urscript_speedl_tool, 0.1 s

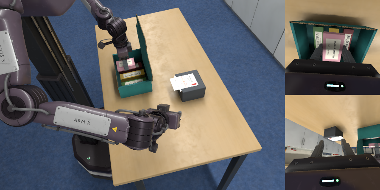R 29 683 457, 33 68 65, -93 14 34, 51. L -169 749 810, 0 100 0, -19 0 98, 54. Base. Camera 860, -9 78 62, 99 11 0

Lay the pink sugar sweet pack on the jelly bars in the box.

speedl(in_tool([0.000, 0.000, 0.000, 0.00, 0.00, 0.00]), a=5) # right
rq_move(136) # right
speedl(in_tool([-0.013, 0.001, 0.105, 0.00, 0.00, 0.00]), a=5) # left
rq_move(153) # left
set_base([0.000, 0.000, 0.00])
